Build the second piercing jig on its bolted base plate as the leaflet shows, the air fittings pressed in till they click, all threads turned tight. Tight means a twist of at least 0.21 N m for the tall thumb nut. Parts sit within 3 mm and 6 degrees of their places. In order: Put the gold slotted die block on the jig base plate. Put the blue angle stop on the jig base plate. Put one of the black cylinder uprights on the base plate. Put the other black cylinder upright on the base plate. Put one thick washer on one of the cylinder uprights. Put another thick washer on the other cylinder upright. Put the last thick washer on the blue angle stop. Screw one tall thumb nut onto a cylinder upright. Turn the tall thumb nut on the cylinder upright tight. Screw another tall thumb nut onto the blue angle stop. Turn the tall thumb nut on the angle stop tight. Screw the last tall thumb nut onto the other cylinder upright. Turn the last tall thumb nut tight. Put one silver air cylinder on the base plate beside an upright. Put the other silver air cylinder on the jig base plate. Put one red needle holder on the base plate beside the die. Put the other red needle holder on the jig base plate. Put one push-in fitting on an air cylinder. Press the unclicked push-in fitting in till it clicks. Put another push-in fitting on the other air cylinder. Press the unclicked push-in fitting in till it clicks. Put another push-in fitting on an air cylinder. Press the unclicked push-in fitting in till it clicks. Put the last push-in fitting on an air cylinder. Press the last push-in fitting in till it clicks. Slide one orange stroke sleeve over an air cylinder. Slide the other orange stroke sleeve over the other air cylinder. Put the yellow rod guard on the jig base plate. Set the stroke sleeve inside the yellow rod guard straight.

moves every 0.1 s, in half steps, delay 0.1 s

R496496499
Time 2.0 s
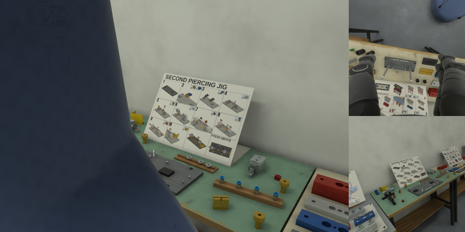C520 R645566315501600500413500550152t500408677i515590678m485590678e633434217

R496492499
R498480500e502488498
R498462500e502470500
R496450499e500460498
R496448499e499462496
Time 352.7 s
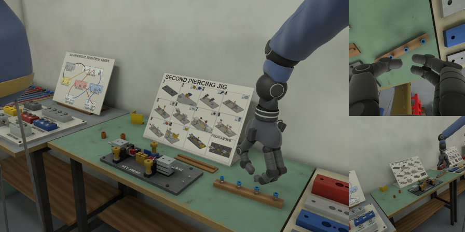C520 R562605433498600500544501410019t500478658i515520660m485520660e573458345

R541516477499522496500
R520514490500512498500
hold
hold
hold
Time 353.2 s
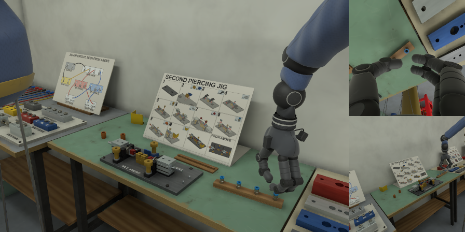C520 R571608429500600500530501405019t500478658i515520660m485520660e572459340

hold
hold
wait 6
R496496497
hold
hold
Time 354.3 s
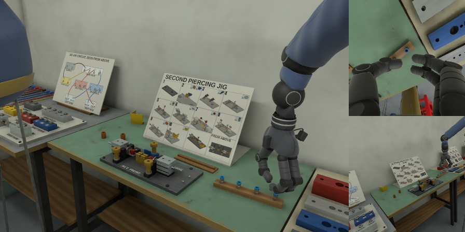C520 R570608428500600500530501405019t500478658i515520660m485520660e572459340

R507518503t500501500i500499500m500498500
R515538509
R509542508t500505497i500496498m500496498
R502534502t500502499i500499499m500498499
R498518498t500505498i500496498m500496498
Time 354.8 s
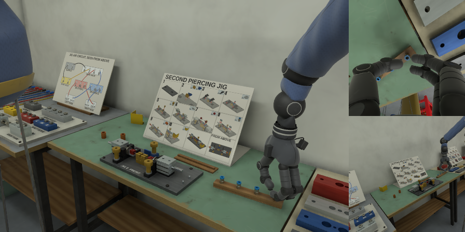C520 R573617430500600500530500405014t500481657i515518659m485517659e574459346

Rt500499501i500500501m500500501
Rt500498502m500502502
Ri500502502
Rt500503501i500497501m500496501
Rt500505500i500496500m500495500
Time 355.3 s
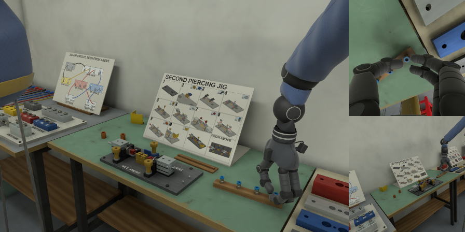C520 R573618429500600500530501405014t500481659i515518660m485517660e574459347

Rt500505500i500495500m500494500
Rt500504500i500495500m500494499
Rt500499500i500501500m500494500
Rt500500499i500499499m500500499
Rt500502498i500497498m500500499
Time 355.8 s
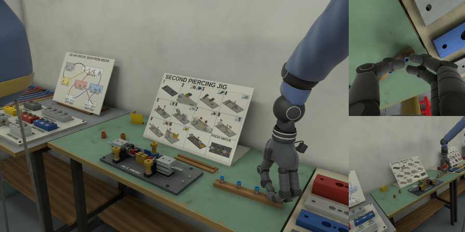C520 R573618430500600501530501405004t500485659i515514661m485508660e574459347

Rt500504497i500496498m500500498
hold
Rt500504498i500496498m500498499
Ri500495498
hold
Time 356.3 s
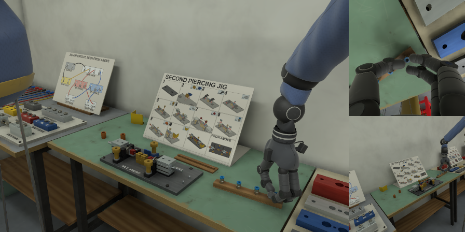C520 R573618430500600500530500405003t500485658i515514660m485508658e574459348

hold
R496474499
R494448501
R485426503498504500500
R469416513498512500500
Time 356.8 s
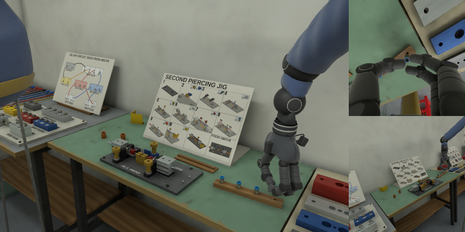C520 R571609430500600500529500404003t500485658i515514660m485507658e573458341

R436432529498524500500
R407458542498536500500
R391480551496542499500
R387492552496542501500
R385498550498542502500
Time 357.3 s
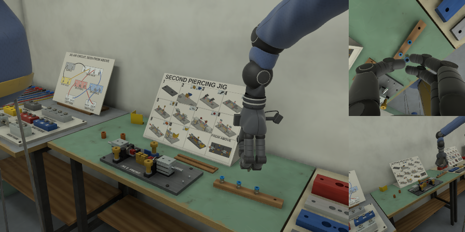C520 R550598440501600499500499400003t500485658i515514660m485507658e574458348

R385496552500544500500
R383496549498544502500
R385496550498544502500
R385496550500544502500
R387498548500542502500e487514612
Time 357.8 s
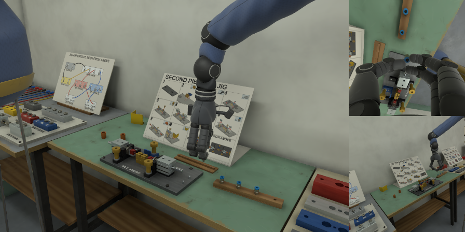C520 R518598455499600498459498409003t500485658i515514660m485507658e576460378

R398498546500540502500e484510607
R411500540500534502500
R440516525500522502500
R470528511500512500500
R490522500
